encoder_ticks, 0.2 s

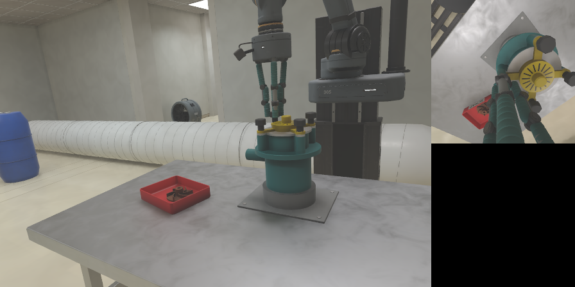R joints -16 44 14 120 -14 53 140, 472 -97 991, 0 0 -100, 4 100 0, 25. Torso joints 778. Camera 1204 192 1104, -81 -54 -23, -54 84 -9
1866,2551,2213,3412,1889,2654,3642,25,778

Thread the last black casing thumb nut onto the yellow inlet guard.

1869,2545,2216,3410,1888,2659,3626,35,778
